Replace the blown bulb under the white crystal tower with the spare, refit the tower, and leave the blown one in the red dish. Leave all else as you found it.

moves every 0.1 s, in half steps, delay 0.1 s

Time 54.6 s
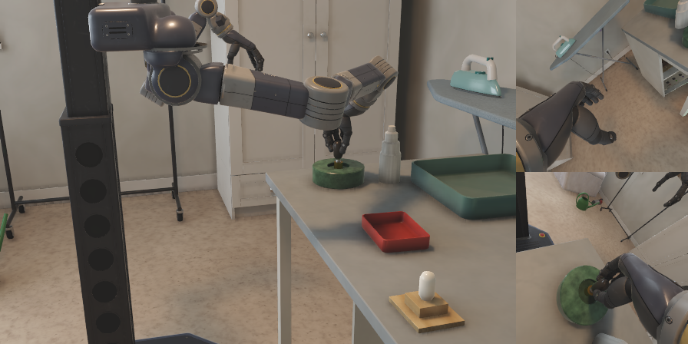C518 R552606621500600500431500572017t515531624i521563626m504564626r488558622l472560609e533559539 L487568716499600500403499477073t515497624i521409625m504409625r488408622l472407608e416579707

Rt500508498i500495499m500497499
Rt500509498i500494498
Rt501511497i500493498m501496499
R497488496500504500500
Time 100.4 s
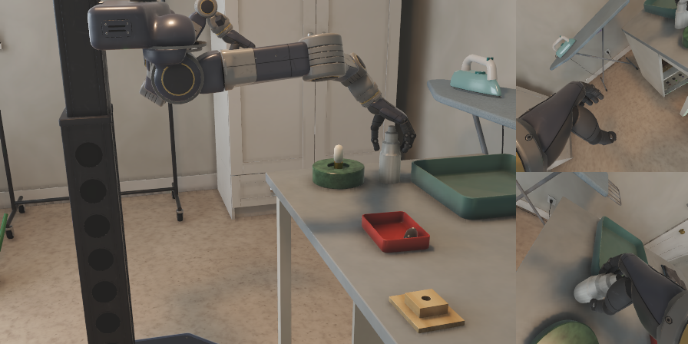C518 R587606622500600500600500492052t515513624i521580626m504580625r488581621l473583610e534538550 L486568716499600500403499477073t515497624i521409625m504409625r488408622l472407608e416579707

Rt500504500i500500499m500501500r500495500l500497500
Rt501511499i500494499m500498500r500496500l500496500
Rt502524495i499487498m500494499
Rt503533491i499481497m500489498
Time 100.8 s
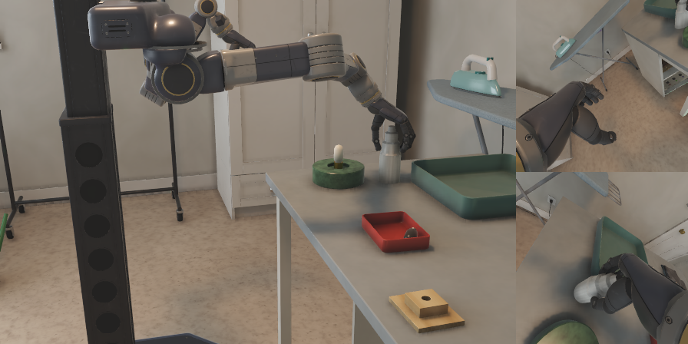C518 R587606622500600500600500492048t515517624i521579625m504580625r488575621l473578610e534538550 L486568716500600500403499477073t515497624i521409625m504409625r488408622l472407608e416579707

hold
R499500496t503532490i499479496m500488497r500498500l500497500
Rm501487497
Rr500498500
R499498496t502532491
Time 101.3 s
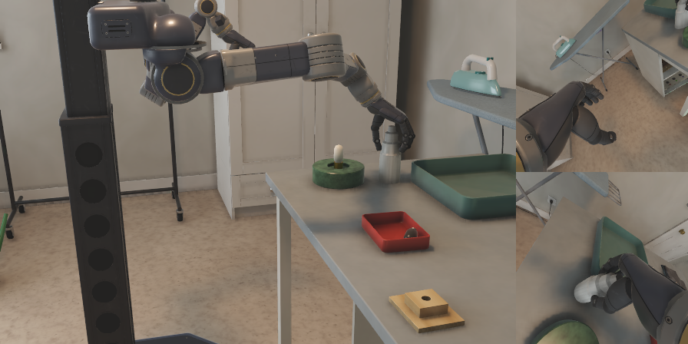C518 R587606622500600501600500492045t516519624i521578625m504579625r488573621l473574610e534538550 L486568716500600500403499477073t515497624i521409625m504409625r488408622l472407608e416579707

R499486496
R497468496
R494446499500496500500e497470494
R490426500500490500500e496460488
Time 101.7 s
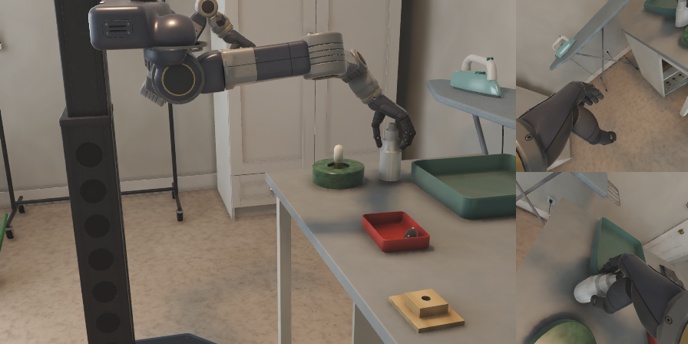C518 R587602622500600500600500492045t516519624i521578625m504579625r488572621l473574610e534537550 L487568716499600500403499477073t515497624i521409625m504409625r488408622l472407608e416579707

R483414497500486500500e495458481
R475410498500484500500e492456477
R461414498500482500500e492458475
R449422498500484500500e490458473
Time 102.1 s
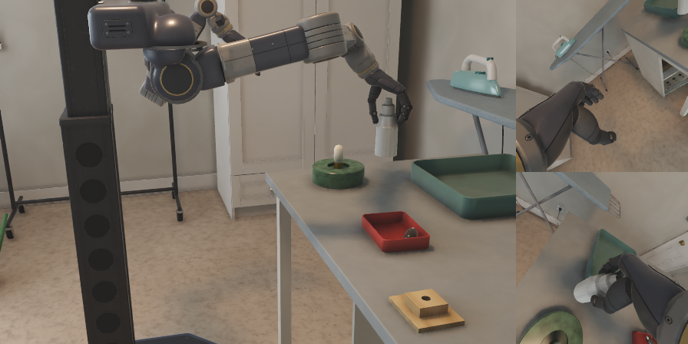C518 R583584622500600500600500503045t516519624i521578625m504579625r488572621l473574610e532528546 L486568716499600500403499477073t515497624i521409625m504409625r488408622l472407608e416579707

R437436498500484500500e490464473
R429450497500484500500e490468473
R429468497500486500500e492482477
R431480496500488500500e501506482
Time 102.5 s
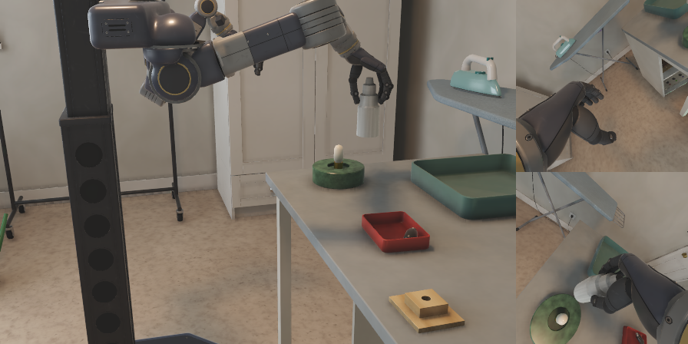C518 R569572622500600500599500515045t516519624i521578625m504579625r488572621l473574610e530519539 L486568716499600500403499477073t515497624i521409625m504409625r488408622l472407608e416579707

R433492498500488500500e504512485
R437502498500488502500e500502488
R449520498500490502500e501506494
R463536498500494500500e504512499
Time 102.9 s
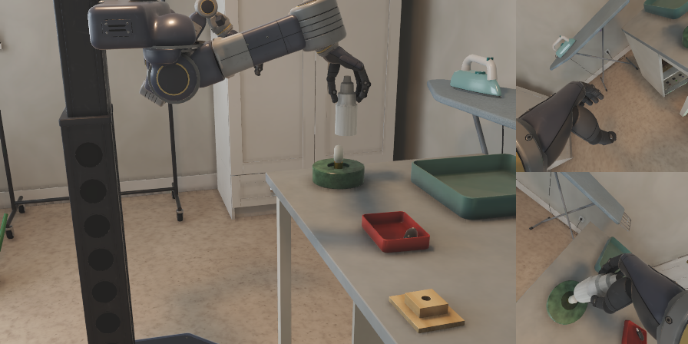C518 R555572621500600500597500524045t516519624i521578625m504579625r488572621l473574610e530520535 L487568716499600500403499477073t515497624i521409625m504409625r488408622l472407608e416579707

R481548497e508524501
R493550497t501532490e509526503
R497546496502500498500e506522501
R495540497503500493500e504516501
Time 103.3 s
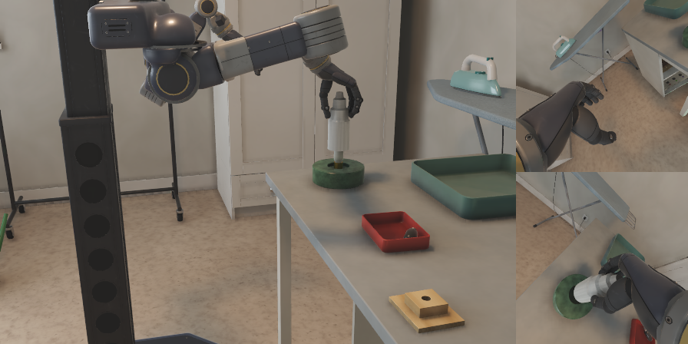C518 R552584621500600500597500526045t515519624i521578625m504579625r488572621l473574610e532524535 L487568716499600500403499477073t515497624i521409625m504409625r488408622l472407608e416579707

R493534497501500492500e505516503
R493530497501500494500e503512508
R495522497
R498512498
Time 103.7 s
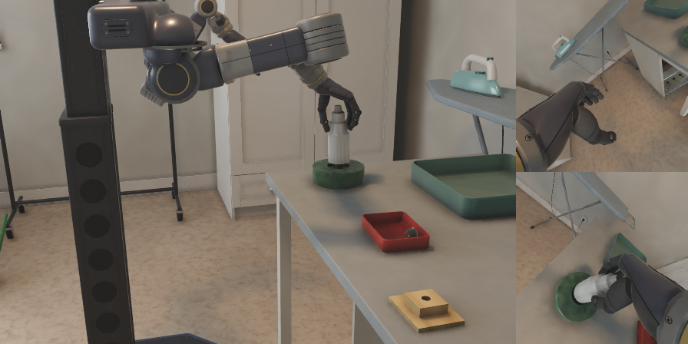C518 R551592621505600501597495526045t514519624i521578625m504579625r488572621l473574610e532527536 L486568716499600500403499477073t515497624i521409625m504409625r488408622l472407608e416579707

R500502498
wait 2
R499496496
hold
R502500498
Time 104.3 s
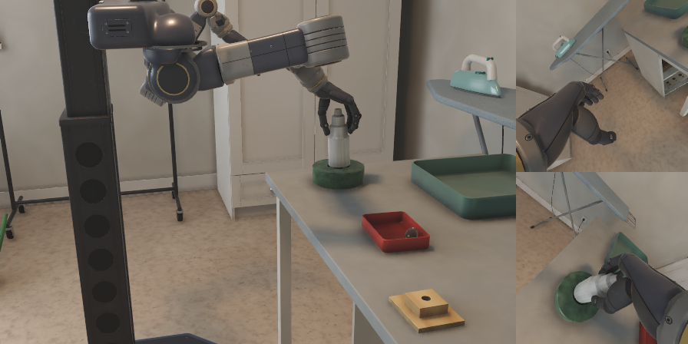C518 R551593621505600502596495526045t514519624i521578625m504579625r488572621l473574610e533528536 L486568716499600500403499477073t515497624i521409625m504409625r488408622l472407608e416579707

R500500498
R495500497
R491498495
R491496495
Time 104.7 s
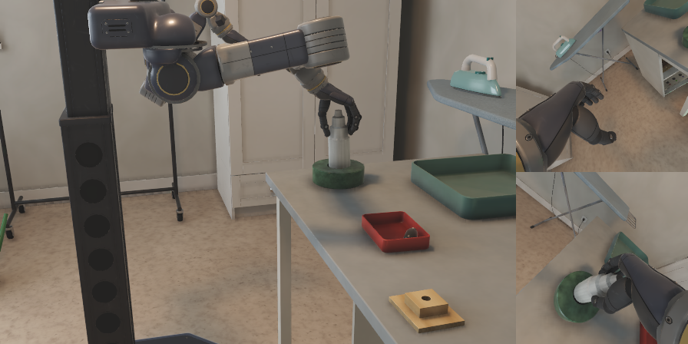C518 R551594621505600501596495526045t514519624i521578625m504579625r488572621l473574610e533529536 L487568716499600500403499477073t515497624i521409625m504409625r488408622l472407608e416579707

R491496497
R493496497
hold
R495498497
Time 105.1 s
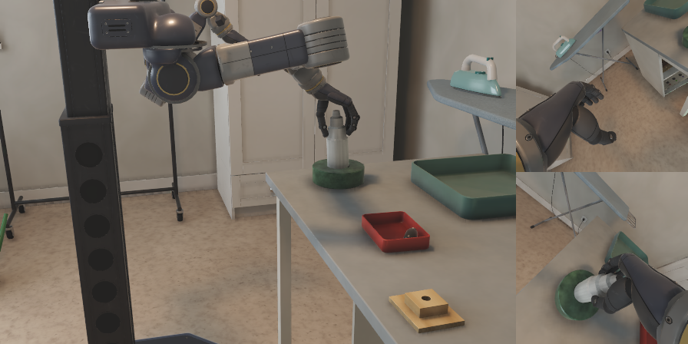C518 R550594621505600502597495526045t514519624i521578625m504579625r488572621l473574610e533529536 L487568716499600500403499477073t515497624i521409625m504409625r488408622l472407608e416579707

R498500498
R502502498498500502500
R504502499499500504500
R504502499499500506500
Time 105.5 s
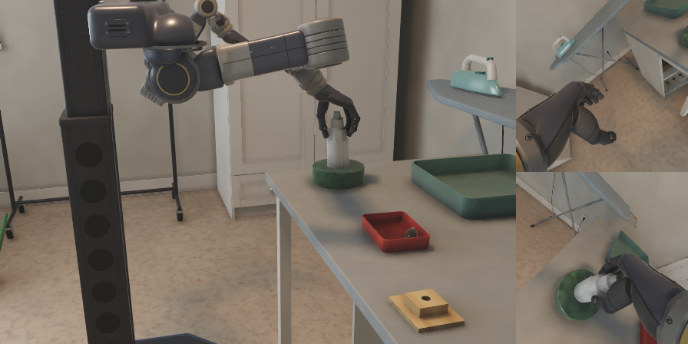C518 R551595621504600501597496526045t514519624i521578625m504579625r488572621l473574610e533529536 L486568716499600500403499477073t515497624i521409625m504409625r488408622l472407608e416579707

R506502499499500506500
R506500499
R504500499500500502500
hold
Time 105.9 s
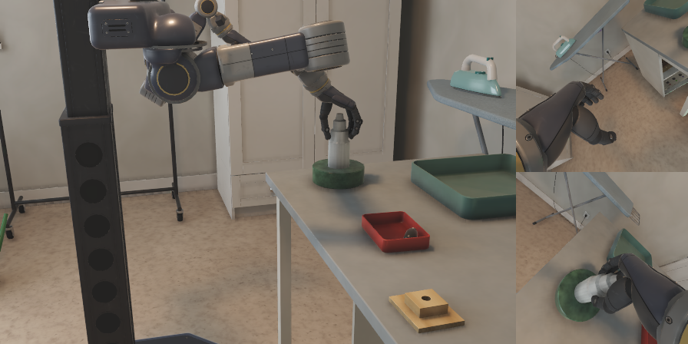C518 R552597621501600500597499526045t514519624i521578625m504579625r488572621l473574610e533531536 L487568716499600500403499477073t515497624i521409625m504409625r488408622l472407608e416579707

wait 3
R500500498t502525494i499485498m500490498
Rt501509499i500495500m500497500
Rt500499500i500501500m500501500r500501500l500501500
Rt500498500i500502500m500502500r500503500l500503500
Rt500497500i500503500m500504500r500504500l500504500
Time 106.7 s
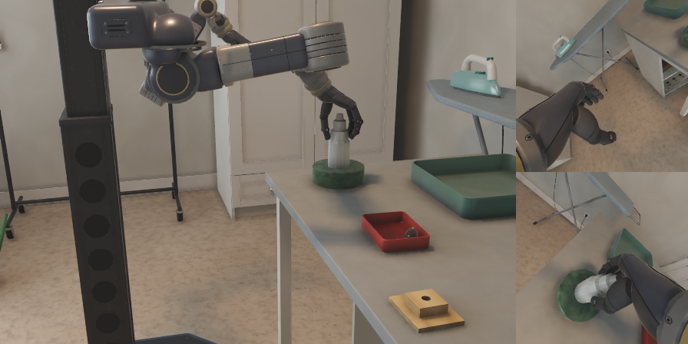C518 R552597621500600500597500526047t515517624i521579626m504580626r488572621l473574610e533531536 L486568716500600500403499477073t515497624i521409625m504409625r488408622l472407608e416579707

Rt500497500i500504500m500505500r500505500l500505500
Rt500492500i500505500r500508500l500506500
Rt500495500i500502500m500500499r500507500l500506500
Rt500497500m500499500l500506500
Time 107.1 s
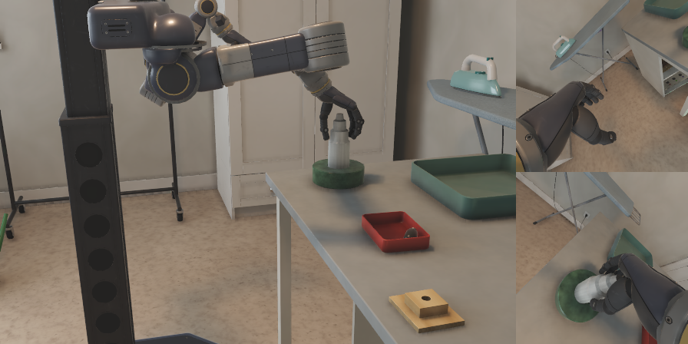C518 R552597621500600500597500526058t514511625i521584626m504585626r488580621l472581610e533531536 L486568716499600500403499477073t515497624i521409625m504409625r488408622l472407608e416579707

Rt500501500i500499500r500502500
R497496496t501499500i500501500m500501500r500503500l500503500
R497478496
R498456498t500496500i500504500m500504500r500505500l500504499e494472501
R498430498t500496500i500504500m500505500r500505500l501502500
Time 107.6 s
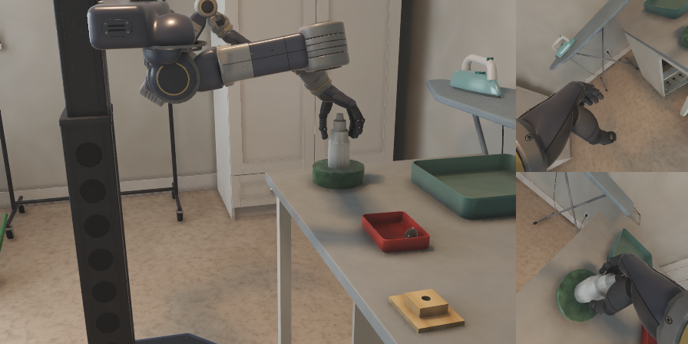C518 R552595621500600500597500526060t515509624i521584626m504584625r488585621l472587610e533530536 L486568716499600500403499477073t515497624i521409625m504409625r488408622l472407608e416579707

R497410494t500496500i500504500l501502500
R498410474t500494500i500506500m500506500r500506500l500504499e486460472
R497422452t500496500i500504500m500504500r500504500l500504498e485472454
R492452424t500494500i500505500m500505500r500505500l499507497
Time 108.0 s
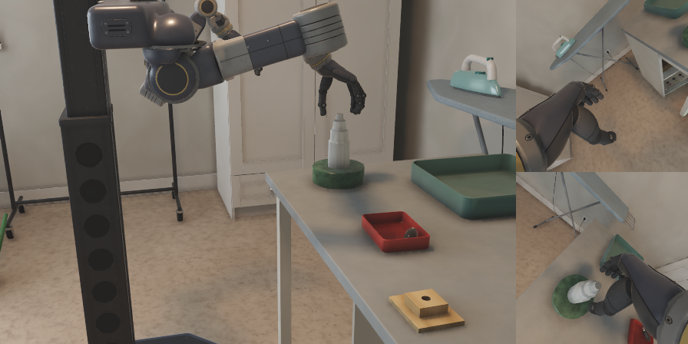C518 R552578619500600500597499526070t515504625i521590626m504590625r488590621l473590609e531522533 L486568716500600500403499477073t515497624i521409625m504409625r488408622l472407608e416579707

R491482402t500495500i500504500m500504500r500504500e482512408
R492496396t500495500i500505500m500505500r500504500l499506497e481538404
R491496402t500496500i500504500m500504500r500504500l499506497e478548410
R492496422t500498500e473528429
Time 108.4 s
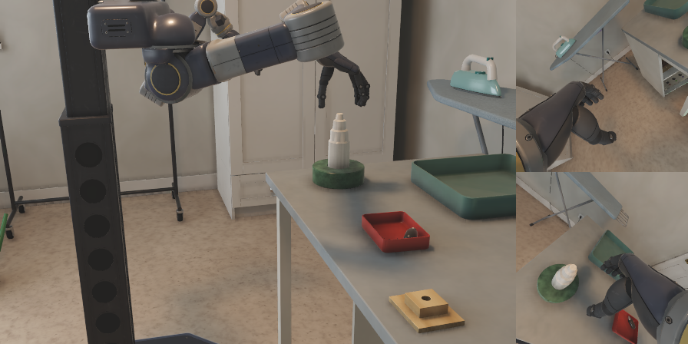C518 R551571600501600501597499526083t515498625i521596626m504596625r488596622l473593608e527524514 L486568716500600500403499477073t515497624i521409625m504409625r488408622l472407608e416579707

R493498444t500499500e476514449
R495498466e487518470
R497498480e496520486
R498500490
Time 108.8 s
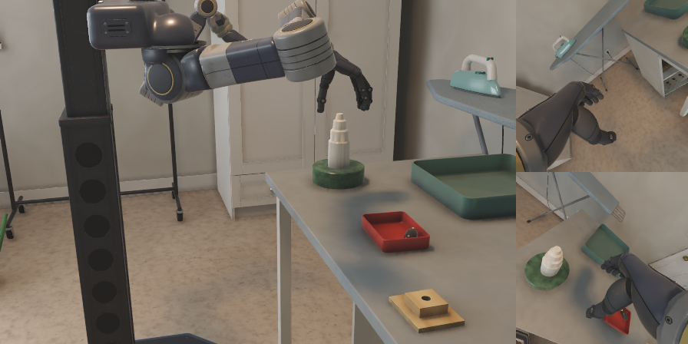C518 R550571587501600501597499526087t515495624i521598626m504598625r488598622l473595607e522529501 L486568716500600500403499477073t515497624i521409625m504409625r488408622l472407608e416579707

hold
hold
hold
hold
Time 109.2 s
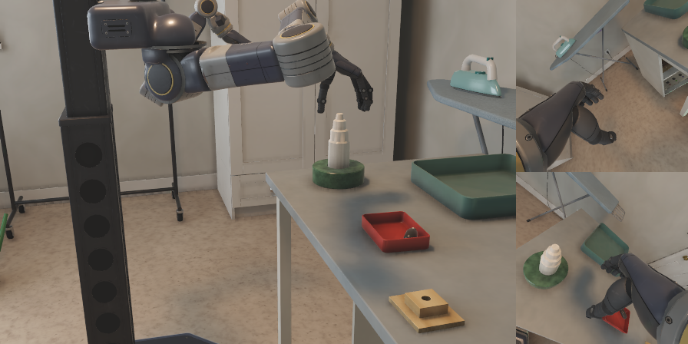C518 R550571586500600500597500526087t515495624i521598626m504598625r488598622l473595607e522531501 L487568716499600500403499477073t515497624i521409625m504409625r488408622l472407608e416579707

hold
hold
hold
hold
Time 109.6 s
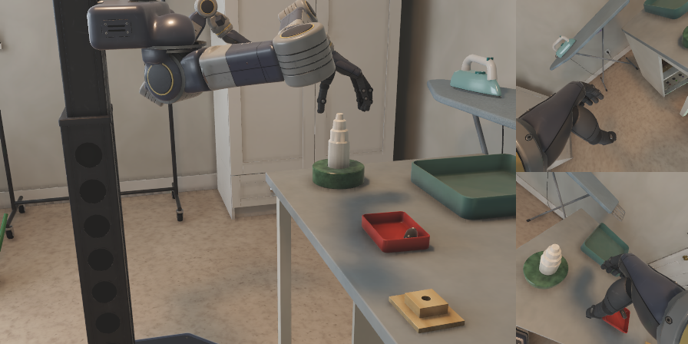C518 R550571586500600500597500526087t515495624i521598626m504598625r488598622l473595607e522531501 L486568716499600500403499477073t515497624i521409625m504409625r488408622l472407608e416579707

hold
hold
hold
hold
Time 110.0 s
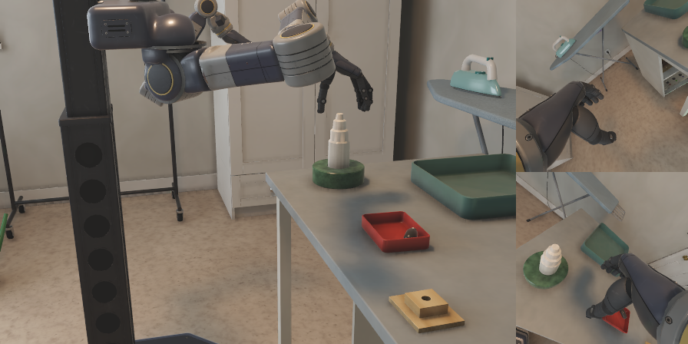C518 R550571586500600500597500526087t515495624i521598626m504598625r488598622l473595607e522531501 L486568716499600500403499477073t515497624i521409625m504409625r488408622l472407608e416579707

done
